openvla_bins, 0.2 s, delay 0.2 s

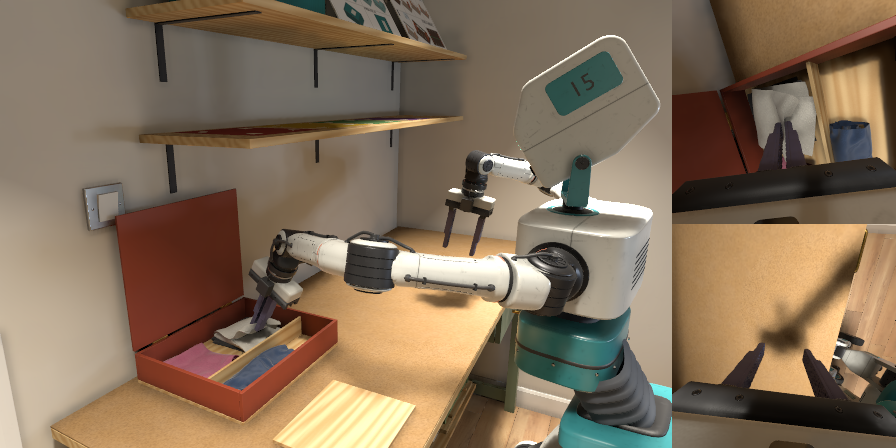R 368 69 1442, -14 93 33, 85 28 -44, 70. L -194 246 1197, -37 78 50, 71 59 -39, 6. Base. Camera 596, -1 -97 -25

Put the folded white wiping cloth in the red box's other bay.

128 128 128 128 128 128 140 128 130 128 126 128 127 10 128 128 128
